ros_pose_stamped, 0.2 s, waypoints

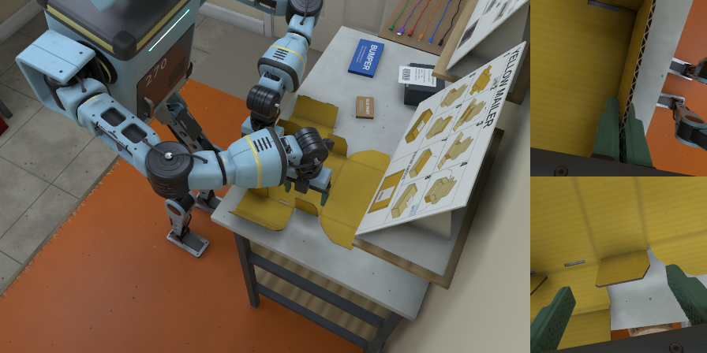R 586 -111 919, 0 0 -100, 100 7 -1, 90. L 402 -25 859, 2 -17 -98, -100 -6 -1, 3. Base. Camera 825 -667 1951, -29 45 -84, 87 49 -4
right_pose: {position: {x: 0.5864, y: -0.1113, z: 0.9188}, orientation: {x: -0.684, y: -0.730, z: 0.003, w: 0.001}}
right_gripper: {position: 0.0897}
left_pose: {position: {x: 0.4018, y: -0.0248, z: 0.8589}, orientation: {x: 0.724, y: -0.684, z: 0.068, w: 0.057}}
left_gripper: {position: 0.0025}
base: {forward: 0.0000, left: 0.0000, turn_left: 0.000}

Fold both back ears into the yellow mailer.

right_pose: {position: {x: 0.5874, y: -0.1123, z: 0.9038}, orientation: {x: -0.684, y: -0.730, z: 0.003, w: 0.001}}
left_pose: {position: {x: 0.4010, y: -0.0239, z: 0.8480}, orientation: {x: 0.724, y: -0.684, z: 0.063, w: 0.060}}
left_gripper: {position: 0.0000}
